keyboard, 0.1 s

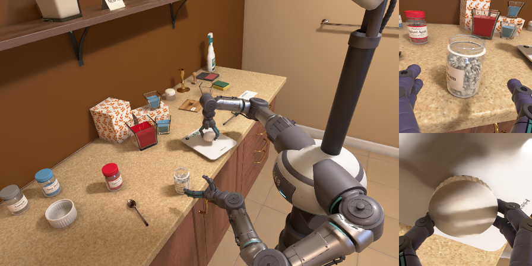R 9 674 925, 0 100 0, 96 0 -28, 47, tips 0 -31 96, 8 29 97, -8 25 97. L -48 656 624, -72 13 68, 69 0 73, 80, tips 0 46 96, 8 -46 97, -8 -45 97. Camera 731, -3 57 82, 100 5 0

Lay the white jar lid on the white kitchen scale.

R> d1 f7 w2 x15 L> d4 r8 s3 k1 l1
